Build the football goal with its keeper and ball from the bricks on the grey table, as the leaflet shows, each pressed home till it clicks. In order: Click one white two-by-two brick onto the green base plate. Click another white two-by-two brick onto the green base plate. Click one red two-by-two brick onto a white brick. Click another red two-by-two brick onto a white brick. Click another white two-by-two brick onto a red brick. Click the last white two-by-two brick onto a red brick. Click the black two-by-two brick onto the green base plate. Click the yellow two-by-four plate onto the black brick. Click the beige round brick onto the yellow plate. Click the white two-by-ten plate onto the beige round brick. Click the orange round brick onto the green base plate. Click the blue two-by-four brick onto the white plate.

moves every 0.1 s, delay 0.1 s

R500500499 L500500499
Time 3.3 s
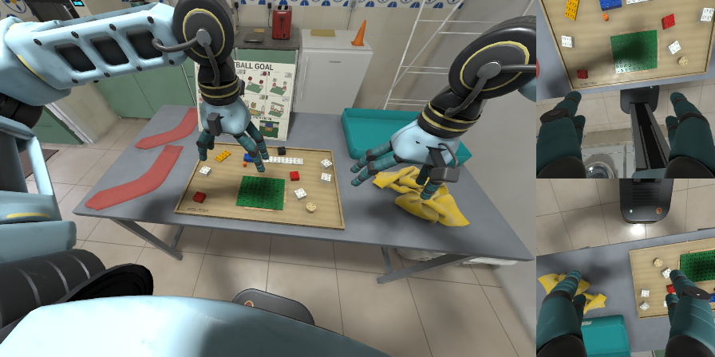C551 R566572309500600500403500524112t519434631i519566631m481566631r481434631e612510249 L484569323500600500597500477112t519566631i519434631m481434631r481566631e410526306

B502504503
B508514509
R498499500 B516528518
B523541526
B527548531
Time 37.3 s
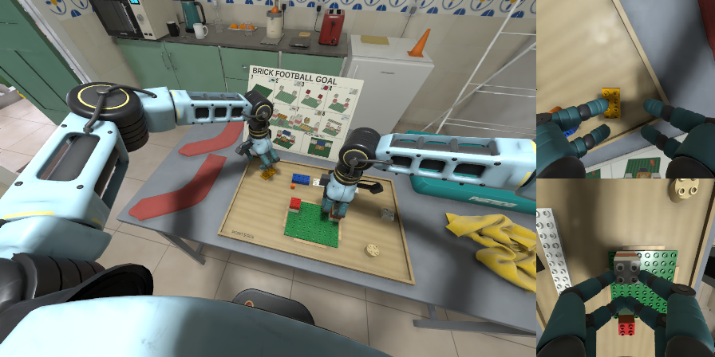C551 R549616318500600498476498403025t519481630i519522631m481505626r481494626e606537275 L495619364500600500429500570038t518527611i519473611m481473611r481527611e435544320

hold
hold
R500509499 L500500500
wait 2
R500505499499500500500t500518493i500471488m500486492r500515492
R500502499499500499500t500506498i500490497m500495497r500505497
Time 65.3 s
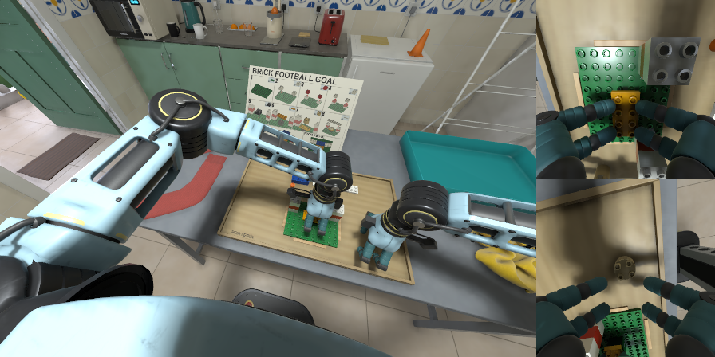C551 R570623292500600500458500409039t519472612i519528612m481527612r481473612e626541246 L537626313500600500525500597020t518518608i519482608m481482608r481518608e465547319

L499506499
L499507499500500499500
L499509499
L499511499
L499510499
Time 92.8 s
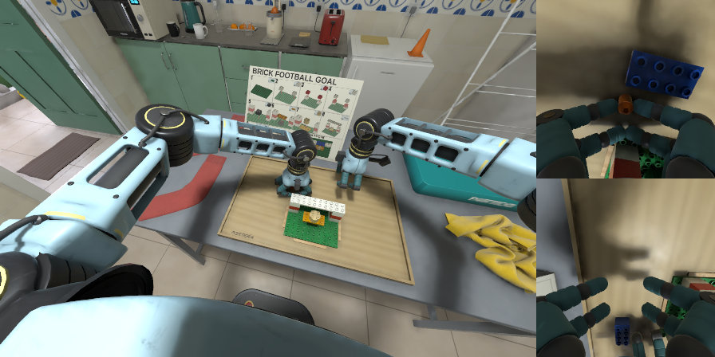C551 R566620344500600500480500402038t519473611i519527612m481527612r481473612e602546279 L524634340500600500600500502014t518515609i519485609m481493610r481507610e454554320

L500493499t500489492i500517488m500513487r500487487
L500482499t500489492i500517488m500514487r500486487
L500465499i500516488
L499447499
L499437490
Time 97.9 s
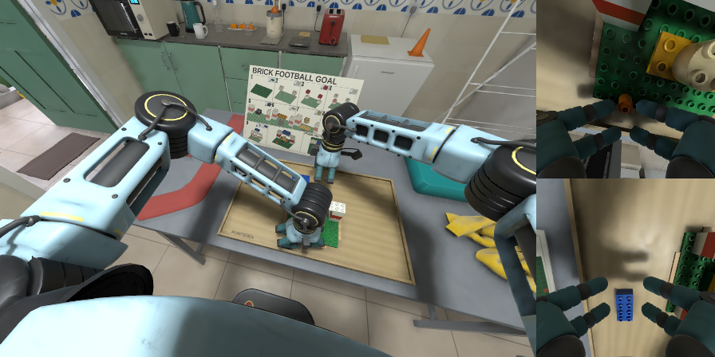C551 R545620350500600499480499402038t519473611i519527612m481527612r481473612e586547288 L524630297501600500600499502023t519520608i519480608m481485608r481515608e457548320

R468509506 L471454530t500515509i500485509m500481509r500519509
R483509503 L463458538500500501500
L469472531m500494503
L481484518
hold
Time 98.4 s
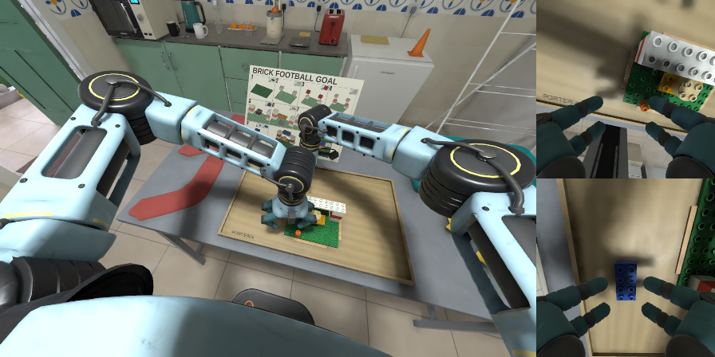C551 R533623353500600499480500402038t519473611i519527612m481527612r481473612e575550291 L515615307501600500600499502053t519535618i519466617m481466617r481534617e442540320

hold
hold
hold
R500512498 L484491516
R501523498 L469482533
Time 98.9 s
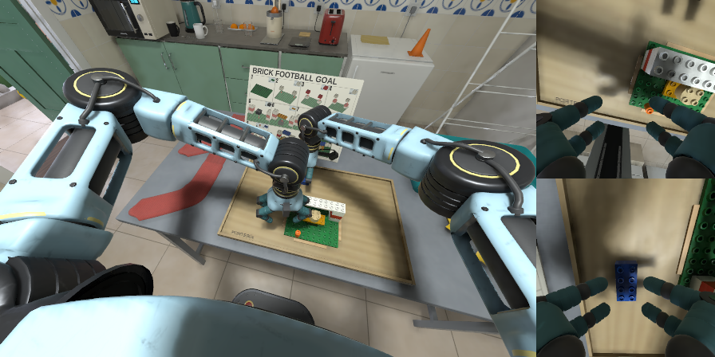C551 R533623353500600500480500402038t519473611i519527612m481527612r481473612e575550291 L512614309500600500600500502054t519535618i519465618m481465618r481535617e439539320

R501528498 L455474547
R500524498 L450472552
R500515498 L448471553
R500508498t500504498i500496498m500496498r500503498 L450473551
Rt500510498i500490498m500490498r500509498 L459482542e471496486
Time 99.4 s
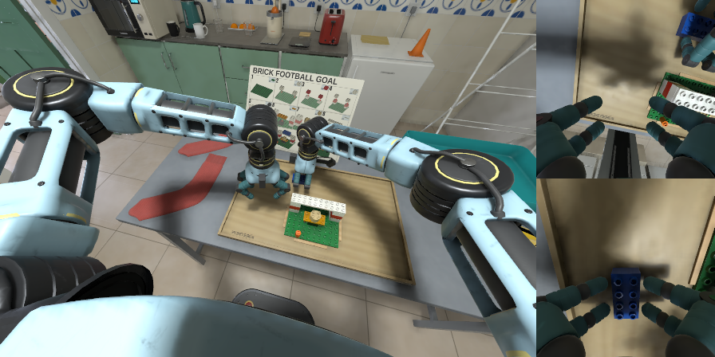C551 R533632353500600500480500402038t519473611i519527612m481527612r481473612e574555291 L497605325501600500600499502054t519535618i519465618m481465618r481535617e422537315

R501502499r500509498 L470492530
R501500499t500506499i500492498m500491498r500509498 L483499518
Rt500503498i500495497m500495497r500504497
R501499499t500508494i500487491m500488492r500512492
Rt500512490i500481485m500482486r500518486
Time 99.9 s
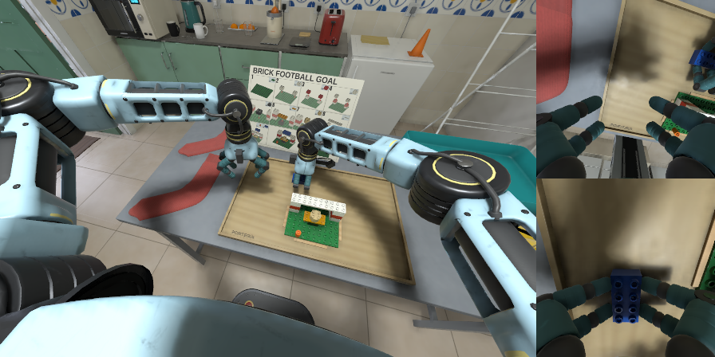C551 R533633353500600500480500402027t519479610i519522611m481522611r481478611e574555291 L486601338501600500600499502054t519535618i519465618m481465618r481535617e414536311

Rt500513490i500480484m500481485r500519485
R500498498i500481485
Rt500512492i500481486r500518487
hold
hold
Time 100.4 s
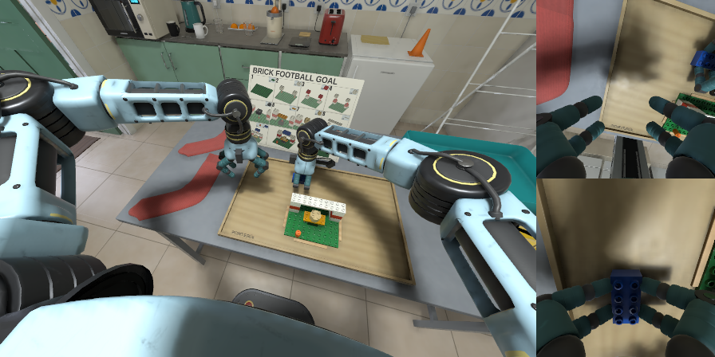C551 R533632353500600500480500402025t519480608i519521609m481521610r481480609e573555291 L485601338500600500600500502054t519535618i519465618m481465618r481535617e414536311

hold
hold
L501499498
R501499498 L502499498
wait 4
R501489498
R502479495
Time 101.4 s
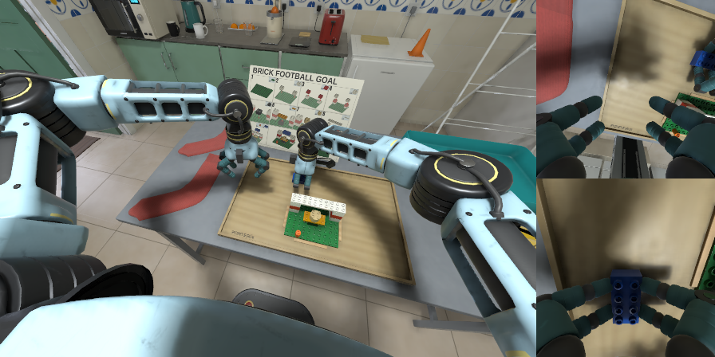C551 R533632353500600500480500402025t519480608i519521609m481521610r481480609e574555291 L486601338500600500600500502054t519535618i519465618m481465618r481535617e414536311

R504464484
R507456470499501500500
R510454455
R512458444498501501500
R513464437497501501500
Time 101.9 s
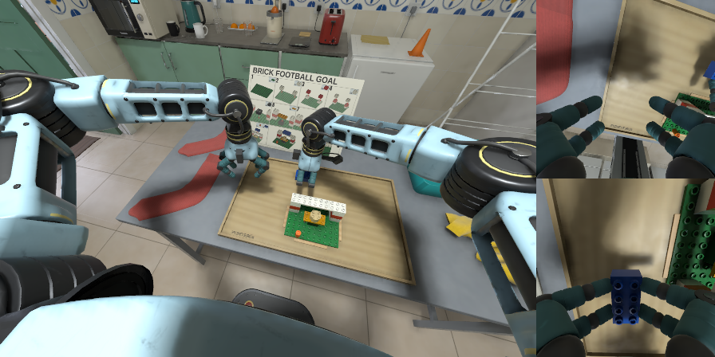C551 R535620346500600500479501402025t519480608i519521609m481521610r481480609e583546289 L486601338500600500600500502054t519535618i519465618m481465618r481535617e414536311

R514470436497501501500
R512483443
R510496453
R506505469e514498490
R503508484e506501496
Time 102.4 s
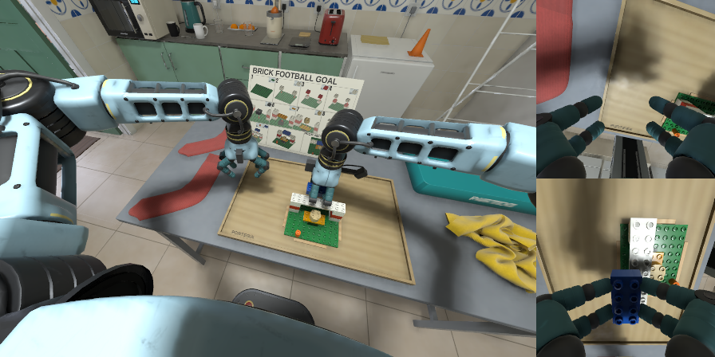C551 R539610324499600500478499402025t519480608i519521609m481521610r481480609e600538280 L486601338500600500600500502054t519535618i519465618m481465618r481535617e414536311

R501507494e500501500
R501506498
R501503498499500500500t500511493i500481485m500481485r500518488
hold
hold
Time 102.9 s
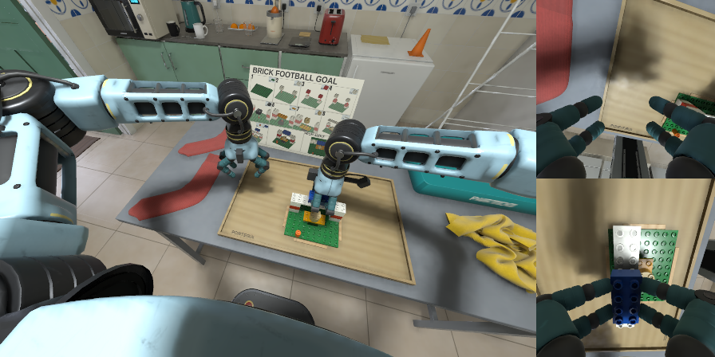C551 R540612320499600498478498402025t519480608i519521609m481521610r481480609e602538279 L486601338500600500600500502054t519535618i519465618m481465618r481535617e414536311

R500500499
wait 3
R500500499
R500501499
hold
R500501499
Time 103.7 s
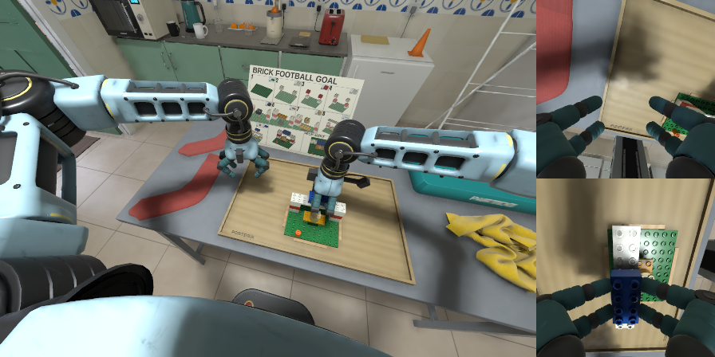C551 R540613320499600497478497402025t519480608i519521609m481520609r481479609e602538279 L486601338500600500600500502054t519535618i519465618m481465618r481535617e414536311

hold
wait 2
R500501499500501500500
R500502498
R500504498
R500504499
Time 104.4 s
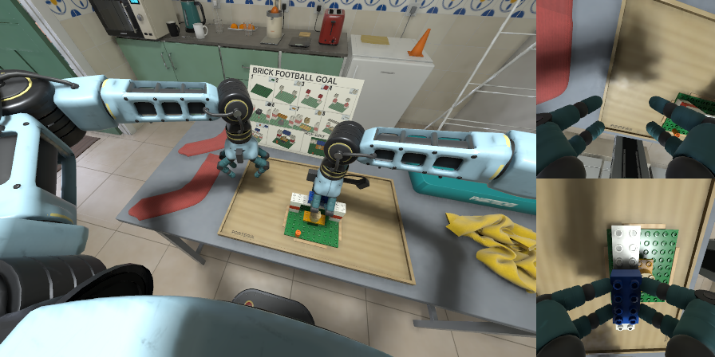C551 R540613320499600497477497403025t519480608i519521609m481520609r481479609e602539279 L486601338500600500600500502054t519535618i519465618m481465618r481535617e414536311

R500506499
R500507499
R500509499
R500511499
R500513499
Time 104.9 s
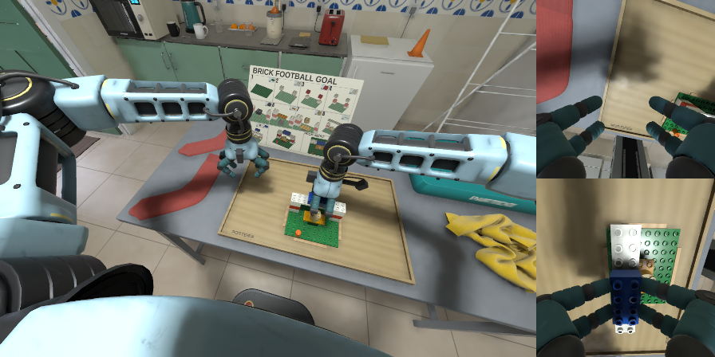C551 R540615320499600498477498403025t519480608i519521609m481520609r481479609e602540280 L486601338500600500600500502054t519535618i519465618m481465618r481535617e414536312

R500515499t500512492i500482487m500482487r500518487
R500514499
hold
hold
R500506499t500509495i500485492m500486492r500514492
R500502499t500503499i500495498m500495498r500505498
